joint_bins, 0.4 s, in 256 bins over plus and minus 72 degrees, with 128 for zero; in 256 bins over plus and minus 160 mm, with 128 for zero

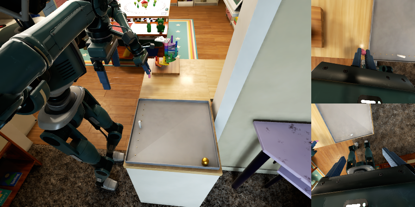R joints 129 38 -94 114 -53 96 -103, 332 -120 469, 0 0 -100, 0 -100 0, 110. L joints 85 74 -103 135 -123 67 62, 382 259 199, 36 -5 -93, -12 -99 1, 12. Torso joints 456. Base. Camera 531 -546 801, -10 67 -74, 99 10 -4

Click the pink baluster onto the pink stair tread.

128 128 128 128 128 128 128 255 131 147 136 118 140 132 122 0 128 128 128 128
